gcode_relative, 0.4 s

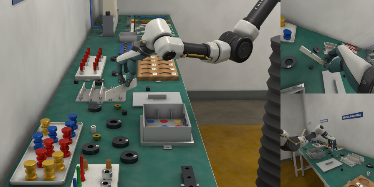R 585 -373 110, 3 -8 -100, 39 -92 8, 0, tips 15 40 124, 24 54 125, 6 53 126, -10 42 56, -22 42 51. Base. Camera 1281 719 551, -53 -77 -35, -82 57 0

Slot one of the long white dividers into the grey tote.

G91 G1 X0.2 Y0.1 Z-0.1 A0.0 B0.0 C0.0 S0.2
M100 (base) -57.7 -68.4 11.8
